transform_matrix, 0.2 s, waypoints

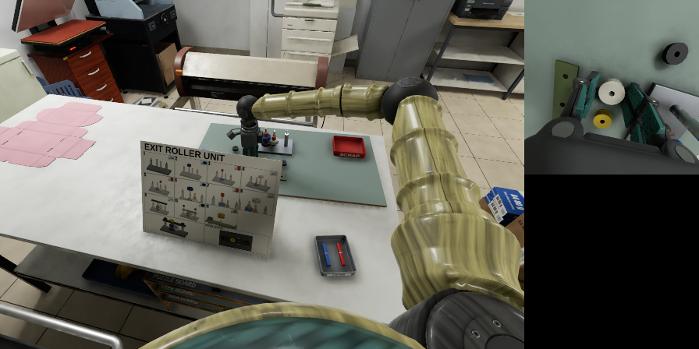R 842 -305 29, 0 1 -100, 85 -53 -1, 49. Base. Head -24 46. Camera 124 -34 720, 64 -29 -72, -41 -91 0
matrix: 0.534 0.845 -0.003 0.842 0.845 -0.534 0.006 -0.305 0.003 -0.006 -1.000 0.029; gripper: 0.049
base: 0.000 0.000 0.000
head: -0.422 0.799

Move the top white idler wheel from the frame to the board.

matrix: 0.534 0.845 -0.001 0.842 0.845 -0.534 0.004 -0.305 0.002 -0.003 -1.000 0.029; gripper: 0.054
base: 0.000 0.000 -0.001
head: -0.420 0.798
